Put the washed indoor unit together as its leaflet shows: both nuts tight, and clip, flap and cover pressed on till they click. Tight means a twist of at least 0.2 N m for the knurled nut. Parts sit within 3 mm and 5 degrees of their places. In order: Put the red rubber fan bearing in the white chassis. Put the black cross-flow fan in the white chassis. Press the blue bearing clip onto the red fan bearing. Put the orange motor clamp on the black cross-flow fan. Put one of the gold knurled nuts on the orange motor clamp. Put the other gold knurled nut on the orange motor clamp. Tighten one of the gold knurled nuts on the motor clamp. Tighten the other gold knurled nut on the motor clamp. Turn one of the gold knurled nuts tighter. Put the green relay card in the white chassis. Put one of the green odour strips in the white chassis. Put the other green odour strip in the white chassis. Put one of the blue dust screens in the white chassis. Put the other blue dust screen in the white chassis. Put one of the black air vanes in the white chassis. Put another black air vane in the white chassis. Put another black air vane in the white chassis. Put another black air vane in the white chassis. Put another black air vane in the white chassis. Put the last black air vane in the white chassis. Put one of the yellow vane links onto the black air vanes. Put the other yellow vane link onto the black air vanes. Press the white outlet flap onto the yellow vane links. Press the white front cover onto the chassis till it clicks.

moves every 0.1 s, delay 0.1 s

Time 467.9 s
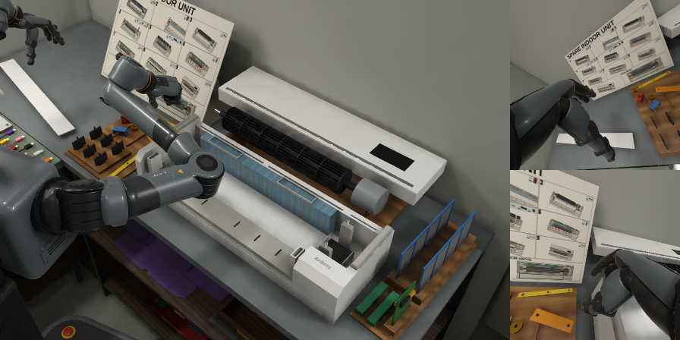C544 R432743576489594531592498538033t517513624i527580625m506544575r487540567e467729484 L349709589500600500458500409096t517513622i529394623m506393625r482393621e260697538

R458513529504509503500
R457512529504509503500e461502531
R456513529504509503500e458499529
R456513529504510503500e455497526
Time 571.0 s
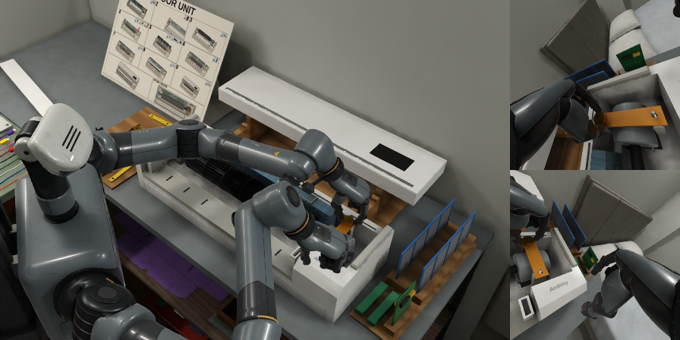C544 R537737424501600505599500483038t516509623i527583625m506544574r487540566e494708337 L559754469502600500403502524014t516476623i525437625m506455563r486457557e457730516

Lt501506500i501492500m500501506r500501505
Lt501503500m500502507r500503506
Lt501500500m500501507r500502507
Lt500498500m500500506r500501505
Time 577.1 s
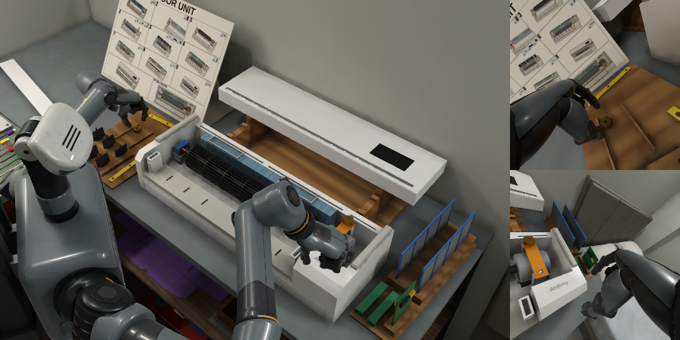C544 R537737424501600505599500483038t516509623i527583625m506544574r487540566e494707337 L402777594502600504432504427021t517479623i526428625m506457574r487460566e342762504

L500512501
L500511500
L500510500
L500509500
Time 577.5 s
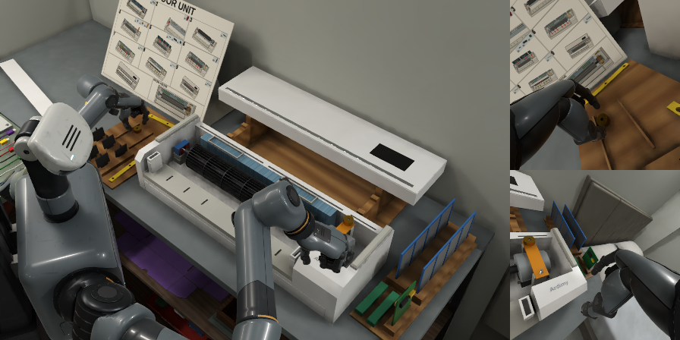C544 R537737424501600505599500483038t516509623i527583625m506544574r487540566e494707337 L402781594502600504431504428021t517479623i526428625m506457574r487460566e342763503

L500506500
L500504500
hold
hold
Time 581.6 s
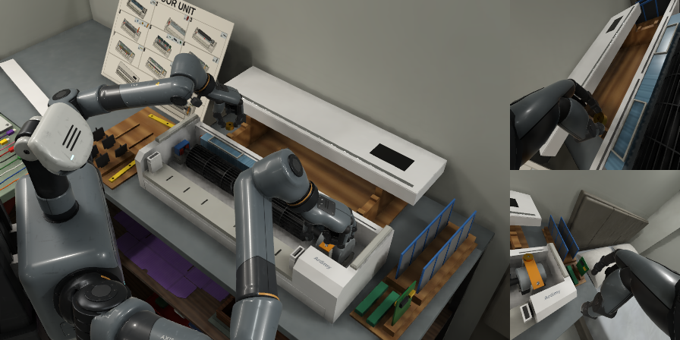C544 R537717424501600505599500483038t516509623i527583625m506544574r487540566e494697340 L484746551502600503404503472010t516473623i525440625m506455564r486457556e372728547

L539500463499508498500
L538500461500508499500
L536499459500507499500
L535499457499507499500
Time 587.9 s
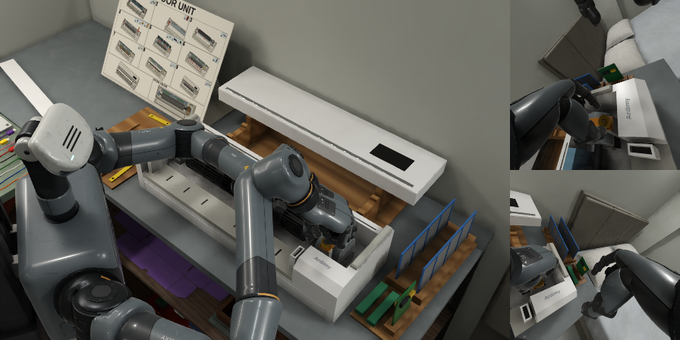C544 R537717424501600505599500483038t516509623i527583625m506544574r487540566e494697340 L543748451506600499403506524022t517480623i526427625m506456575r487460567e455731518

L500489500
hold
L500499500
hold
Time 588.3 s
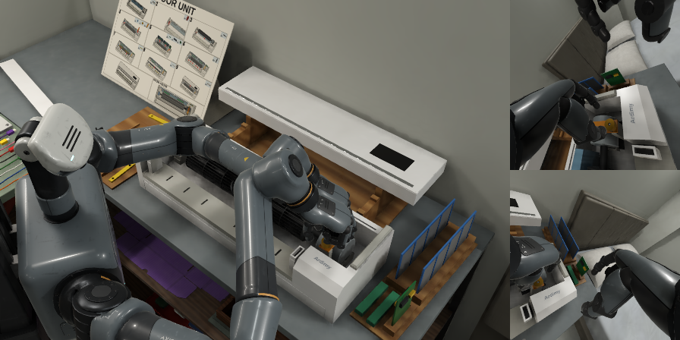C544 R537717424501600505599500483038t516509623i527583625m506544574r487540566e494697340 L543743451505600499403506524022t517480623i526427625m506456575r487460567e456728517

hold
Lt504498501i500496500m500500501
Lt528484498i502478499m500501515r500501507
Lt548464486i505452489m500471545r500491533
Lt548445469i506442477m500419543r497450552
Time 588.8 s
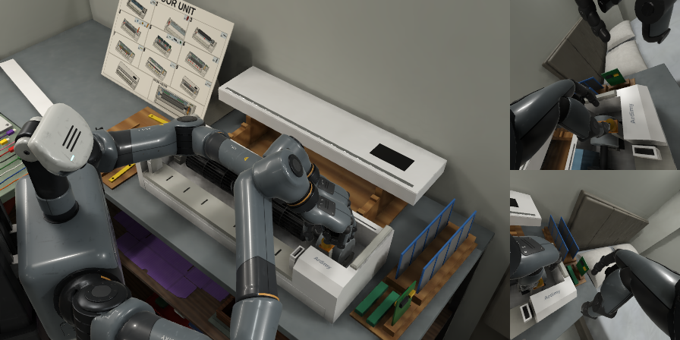C544 R537717424501600505599500483038t516509623i527583625m506544574r487540566e494697340 L543743451506600499403506524020t534472624i527414626m506457584r487461571e456728517

Lt521438457i505457476m500399513r492407530
Lt495450463i502479485m500424486r491406496
Li501492492m500467482
Lt494493496i500501501m500492494
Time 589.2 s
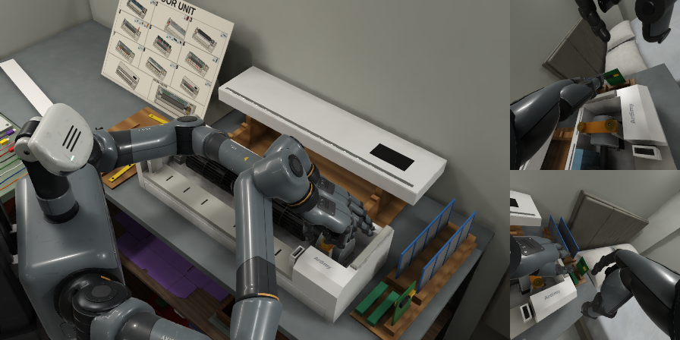C544 R537717424501600505599500483038t516509623i527583625m506544574r487540566e494697340 L543743451505600499403506524029t568405578i533361601m506357610r479366607e456728517

Lt496506506i497522518m500521512r500504503
Lt492521512i494552526m500568515r505548521
Lt481533511i493573519m500596482r508590503
Lt470543502i494563506m500576456r507589464
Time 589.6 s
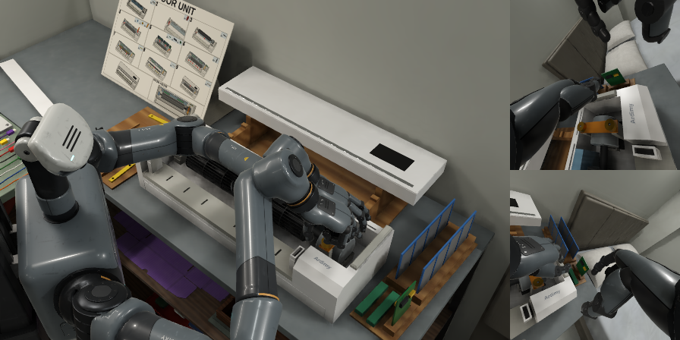C544 R537717424501600505599500483038t516509623i527583625m506544574r487540566e494697340 L543743451506600499403506524000t558412585i529397625m506400625r481387617e456728517

Lt471536496m500535456r504553452
Lt480523495m500507478
Lt488510493i500504499m500501492
Lt490504493i500498500r500501494
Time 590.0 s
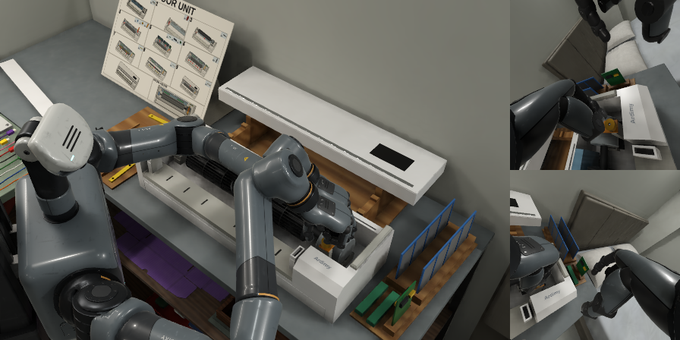C544 R537717424501600505599500483038t516509623i527583625m506544574r487540566e494697340 L543743451506600499403506524000t535451587i523458622m506456577r487460572e456728517

L501501499499501498500t491504495i500496501r500500495
L503503499498502493500t491504494i501493503
L505505500498504489500t491505496i501489505
L506507500497506485500t492504494
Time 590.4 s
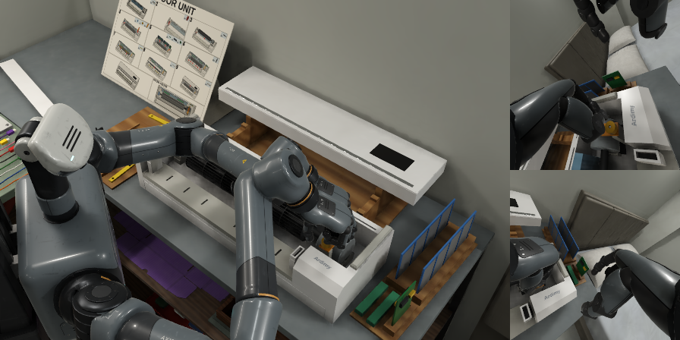C544 R537717424501600505599500483038t516509623i527583625m506544574r487540566e494697340 L544743451512599497404513526000t534453586i522467617m506456575r487460567e455730518

L507509499496506485500t492505496
L506511499496505487500t492505494i501485507
L504510499497504491500t492506496i501486507
L502506500499502496500t493506494i501483508
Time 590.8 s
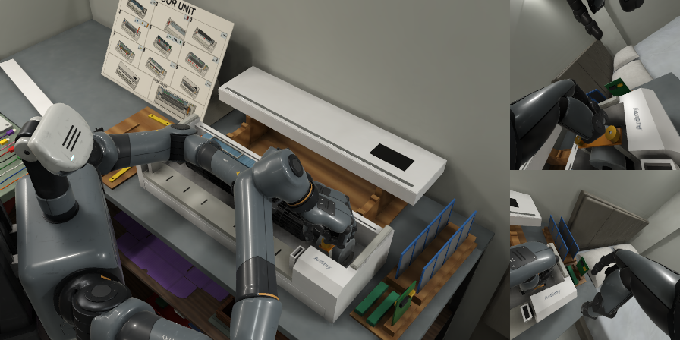C544 R537717424501600505599500483038t516509623i527583625m506544574r487540566e494697340 L548747450531594490411533533000t535454586i522470615m506456575r487460567e450738522

Lt493507495i501485508
L500501500t493507494i501482509
Li501484508
Lt496501497i501490504
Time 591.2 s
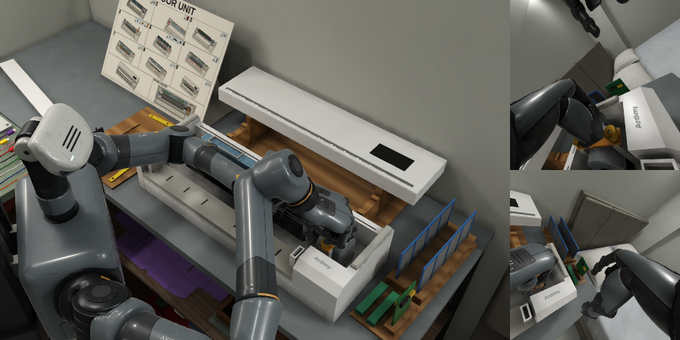C544 R537717424501600505599500483038t516509623i527583625m506544574r487540566e494697340 L548748450533594489413535534000t530459582i523457621m506456575r487460567e448740522

Lt498500498i500498501
Lt497499498i500498501
Lt498499499i500499501
Lt498498499i500501500
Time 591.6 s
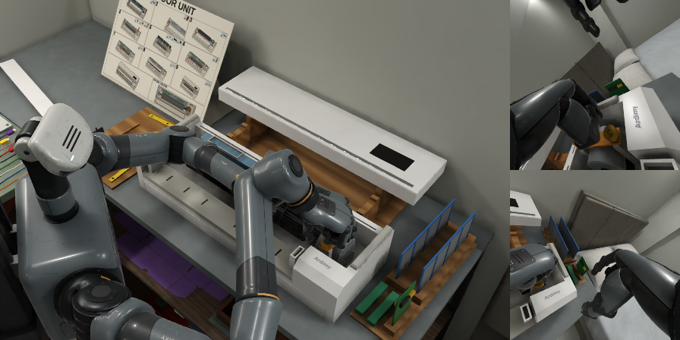C544 R537717424501600505599500483038t516509623i527583625m506544574r487540566e494697340 L548748450533594489412535534000t526459582i524452623m506456575r487460567e448740522

hold
L495501501i500503499
L488502504t499499499
L487504505
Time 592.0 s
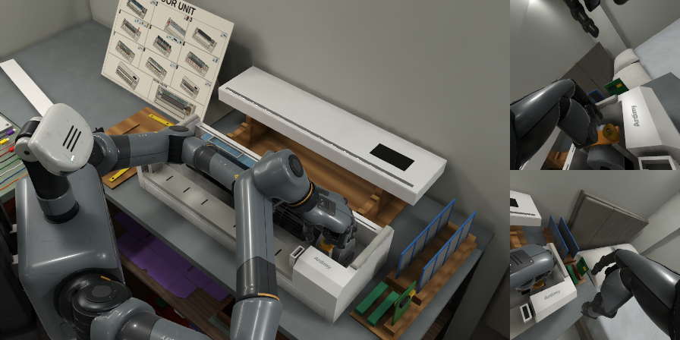C544 R538717424501600505599500483038t516509623i527583625m506544574r487540566e494697340 L547749451533594489412535534000t525457581i523453623m506456575r487460567e448741523

L493505503
L499506500t499499500
L500506499e499500501
L500505500t500499500e499498502
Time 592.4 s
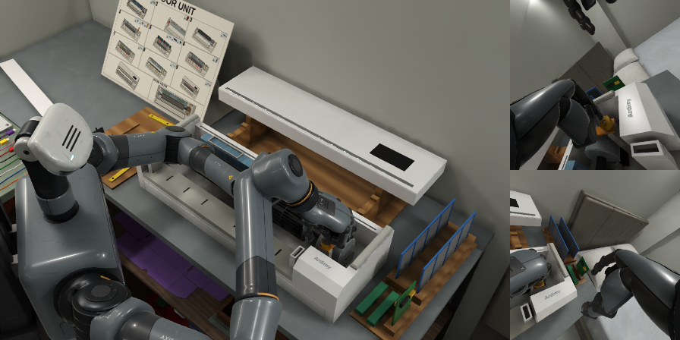C544 R537717424501600505599500483038t516509623i527583625m506544574r487540566e494697340 L544751452533594489413535534000t524456581i523454623m506456575r487460567e445742525

L500503500
hold
hold
hold
L500500500
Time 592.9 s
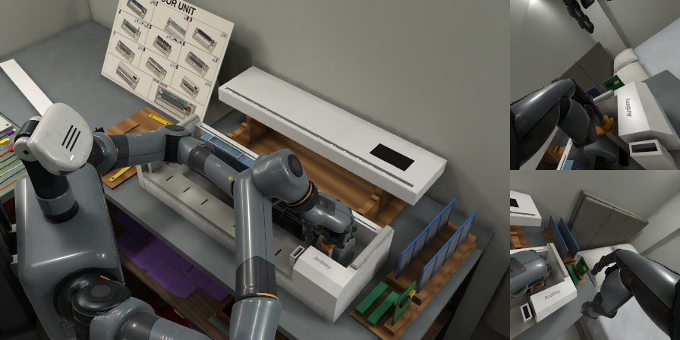C544 R537717424501600505599500483038t516509623i527583625m506544574r487540566e494697340 L544751452534594489413535533000t524456581i523454623m506456575r487460567e445742525

R500500500 L501497500
L507499497
L513503495
L509508496
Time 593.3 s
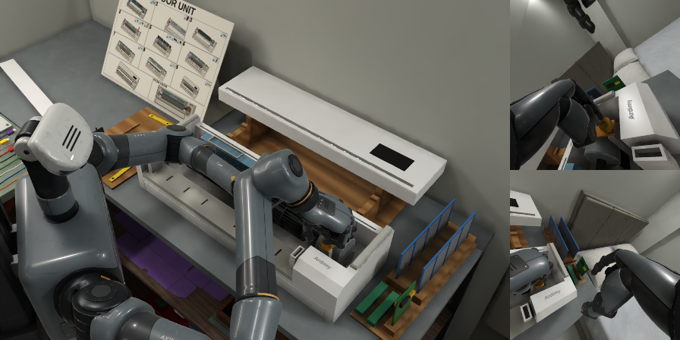C544 R537717424501600505599500483038t516509623i527583625m506544574r487540566e494697340 L546751451533594489412535534000t524456581i523454623m506456575r487460567e446741524

L501510499
L496507502
L494502502
L490500495
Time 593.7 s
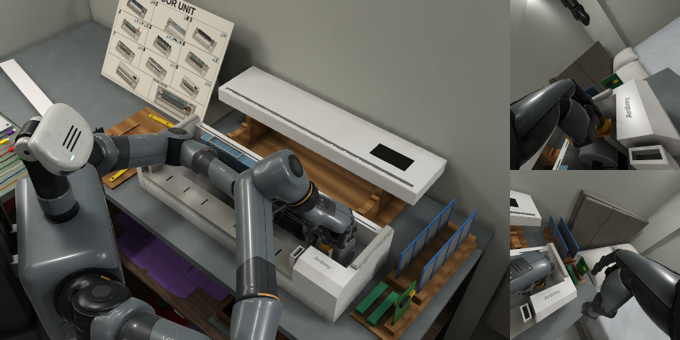C544 R537717424501600505599500483038t516509623i527583625m506544574r487540566e494697340 L547754451533594489413535534000t524456581i523453623m506456575r487460567e446743523

L485500490i500501500
L482500494i500505498
L481500504i500505498
L487500515i500503499
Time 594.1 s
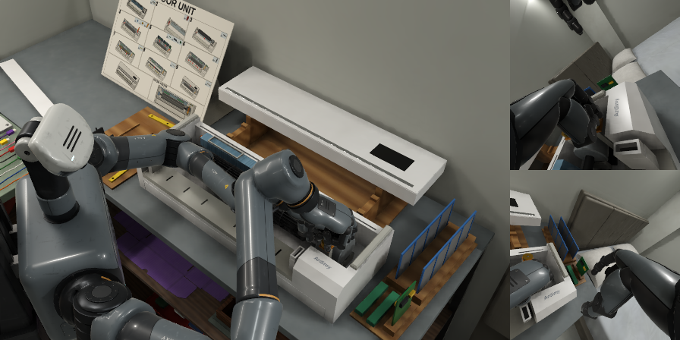C544 R538717423501600505599500483038t516509623i527583625m506544574r487540566e494697340 L540754448533594489413535534000t524456581i524452624m506456575r487460567e444745524

L496499521i500502499
L507500523i500499500
L516500519i500498501
L519500507
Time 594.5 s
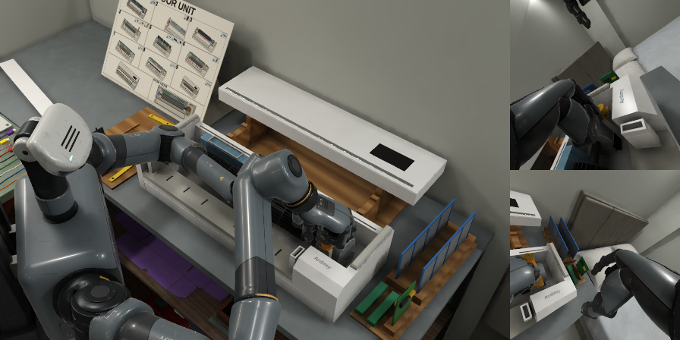C544 R537717424501600505599500483038t516509623i527583625m506544574r487540566e494697340 L540755456533594489413535534000t524456581i523457622m506456575r487460567e440745528

L519499495i500497501
L512499485i500499500
L504499480
R499499499 L493500480i500497501
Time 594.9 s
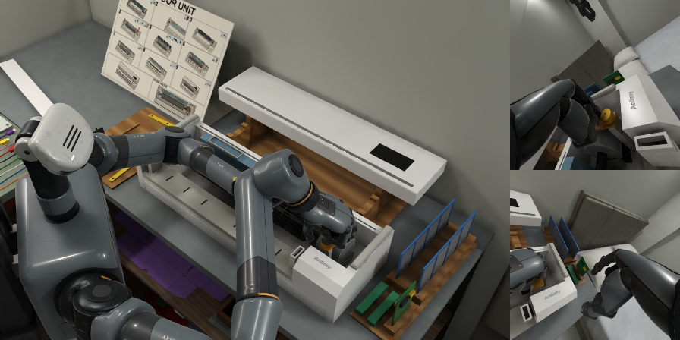C544 R538717424501600505599500483038t516509623i527583625m506544574r487540566e495697340 L547754453533594489412535533000t524456581i524453624m506456575r487460567e444743525

L485500483i500497501
L481500493i500498501
R499500501 L482500504
L488500515i500503499e487498514
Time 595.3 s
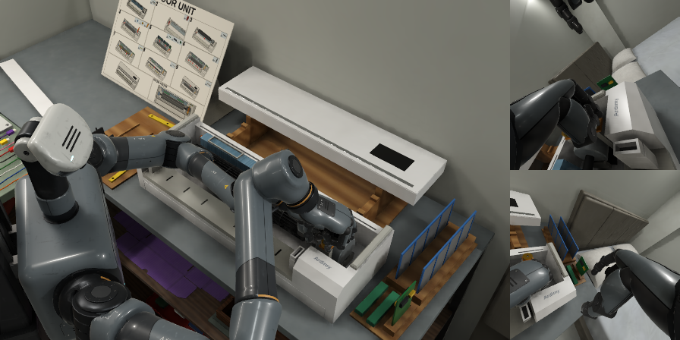C544 R537717423501600505599500483038t516509623i527583625m506544574r487540566e494697340 L540754448533594489413535534000t524456581i524447626m506456575r487460567e444745523

L496500521i500504499
L507500523i500505498
R500500503 L516500526i499509497
R501500507 L522500524i499511497
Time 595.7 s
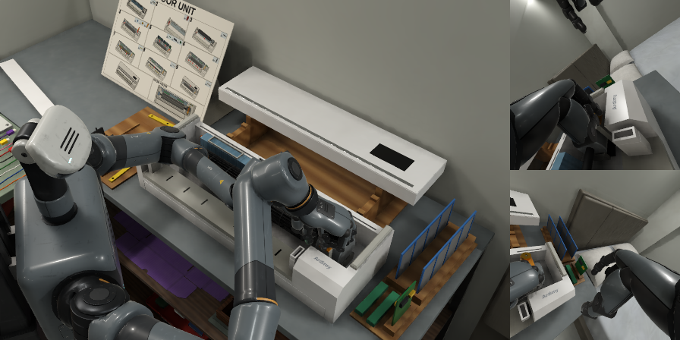C544 R537717421501600505598500482038t516509623i527583625m506544574r487540566e494697339 L539754450533594487414535536000t524456581i524443627m506456575r487460567e441745527

R502501509 L524500520i499512496
L519501509i499510497
R501501504500499500500 L511501497i499507497
R500500501 L499501489i499508497
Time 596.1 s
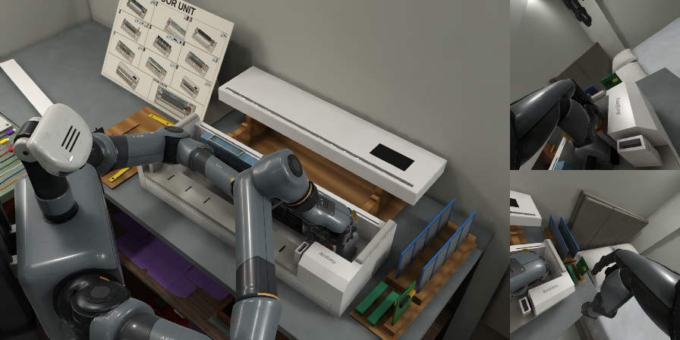C544 R537717424501600505599500483038t516509623i527583625m506544574r487540566e495697340 L545754452533594488413535534000t524456581i524452624m506456575r487460567e444743525

R500499498500500500500 L488500487
R499499497500501500500 L483500492i500504498
R499500497 L483500500i500499500
L489500511
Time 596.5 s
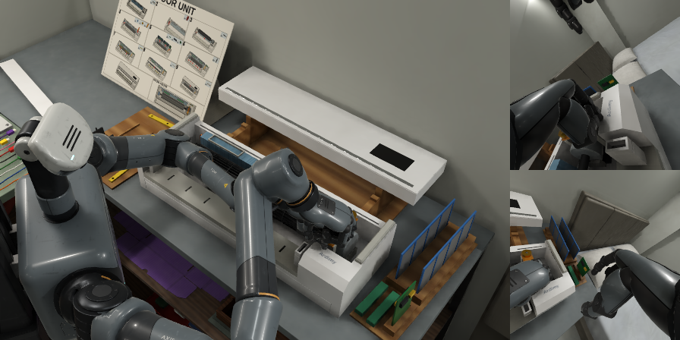C544 R537717424501600505599500483038t516509623i527583625m506544574r487540566e495697340 L540754449533594489412535533000t524456581i523457622m506456575r487460567e444745524

L496500518i500499501
R500500500 L505500518
R500500500 L513500514
L517499506i500499500
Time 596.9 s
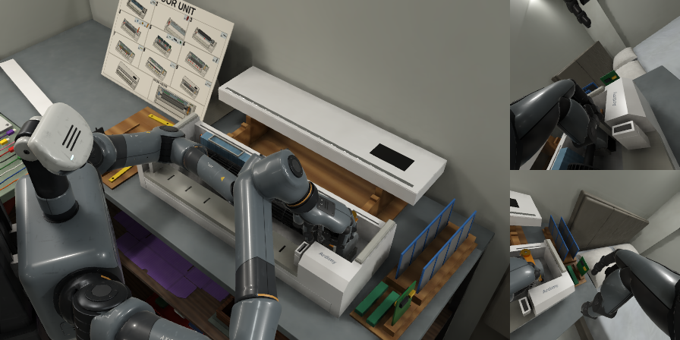C544 R537717423501600505599500483038t516509623i527583625m506544574r487540566e494697339 L540755456533594489412535533000t524456581i523455623m506456575r487460567e440745528

L518499498i500496502
R501500501 L515500488i501490504e513496490
L510500482
L503501479i501483509
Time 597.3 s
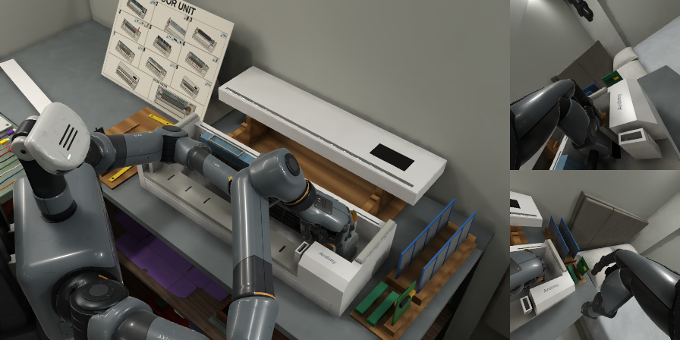C544 R536716424501600505599500483038t516509623i527583625m506544574r487540566e494697340 L544754454533594489412535534000t523458581i522468615m506456575r487460567e443743526

L496501483i502480510
L486501493i501493503
R498499502 L479499503i500499500
L482498509i500506498
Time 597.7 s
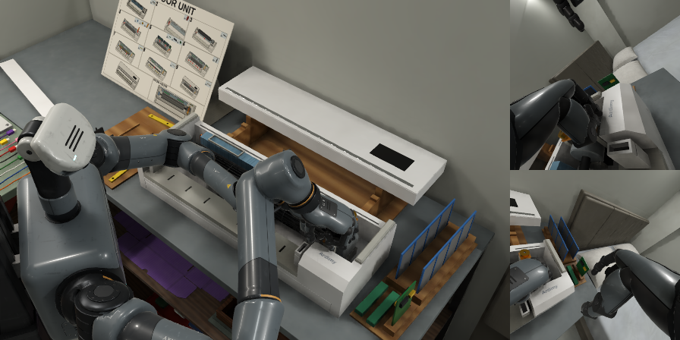C544 R538717424500600505599501483038t516509623i527583625m506544574r487540566e494697340 L542755449533594489412535533000t524456581i524446626m506456575r487460567e444745524

L494499517i500505498
L506501518i500503499
L514501515i500503499
L517500506i500503499
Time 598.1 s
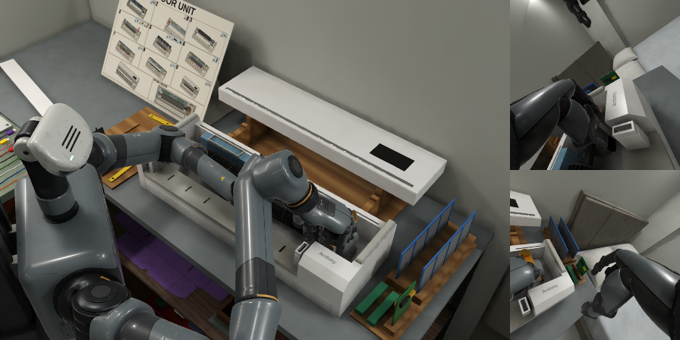C544 R537717423501600505599500483038t516509623i527583625m506544574r487540566e494697340 L540755455533594489413535534000t524456581i523454623m506456575r487460567e440745528

L518499497
L515500488i501493504
L511500481
L503501480i501486508
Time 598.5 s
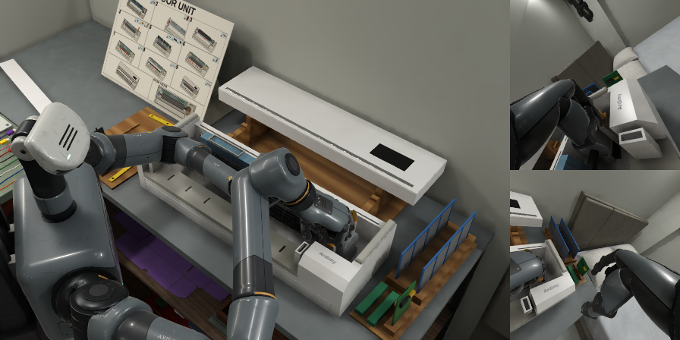C544 R536716424501600505599500483038t516509623i527583625m506544574r487540566e494697340 L544754454533594489412535534000t523459581i522468616m506456575r487460567e443744526

R504503497 L496501483t500498499i501486507
L486502492t500498499i501493502
R498498501 L481500504i500498501e489502510
R497498503 L486499514e487498514
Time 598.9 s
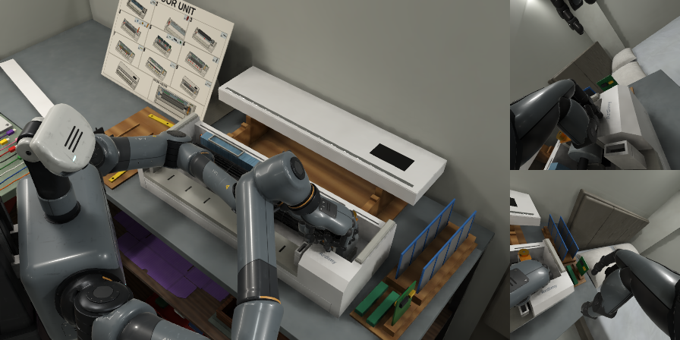C544 R538717423500600505599500483038t516509623i527583625m506544574r487540566e494697339 L541755448533594489412535534000t523456581i524451624m506456575r487460567e444745523

L495500519
R502501500 L506501518i500501500
L514501514i500502499
L517499505
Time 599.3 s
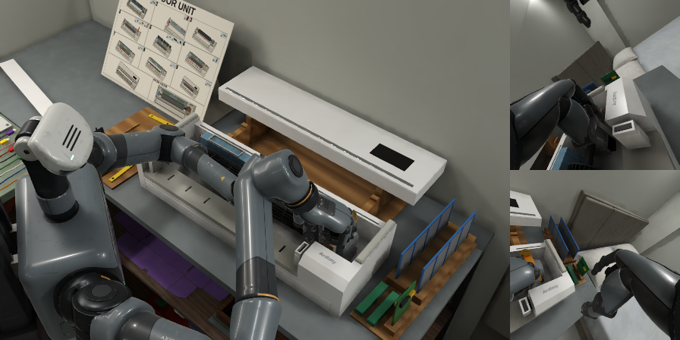C544 R537717424501600505599500483038t516509623i527583625m506544574r487540566e494697340 L540755455533594489413535534000t523456580i523454624m506456575r487460567e440744528

L519499498
L517499488i500497501
L513499481t501498500i501492503
R505503496 L506500476i501490504
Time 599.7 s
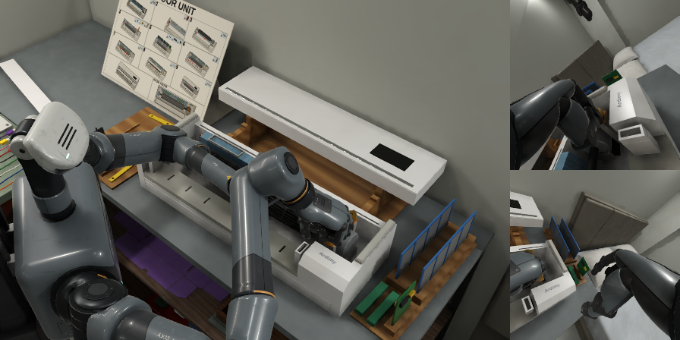C544 R536716425501600505599500483038t516509623i527583625m506544574r487540566e495697340 L543755455533594489412534533000t523459581i522465618m506456575r487460567e442743526

R505503495 L499500479t500499500i501487505
L487502491t500499500i500494502
R497498503 L480499503i500496501
R497498504 L484498506t500498499i500496502
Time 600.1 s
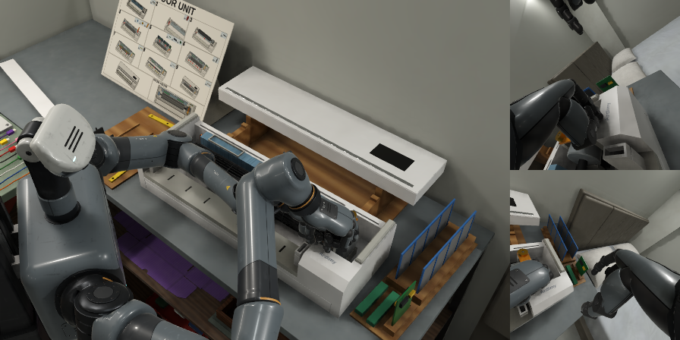C544 R538717422500600505599500483038t516509623i527583625m506544574r487540566e494697339 L541755447533594489413535534000t523458581i523453624m506456575r487460567e445745523

R500500503 L492496501
L499490499i500499500
L506483501i500502499
R499499499 L520485503i500503499
